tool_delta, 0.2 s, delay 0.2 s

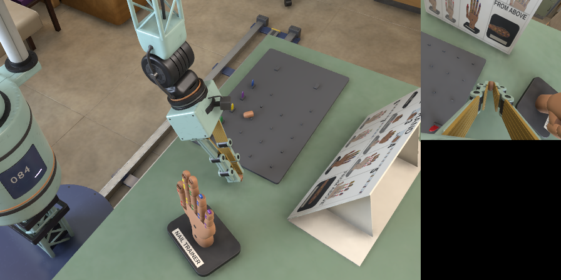R 15 919 641, 39 89 -22, -33 -9 -94, 15. Base. Camera 968, -4 78 63, 100 5 0

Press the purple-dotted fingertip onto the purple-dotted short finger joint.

R500492493494506465493
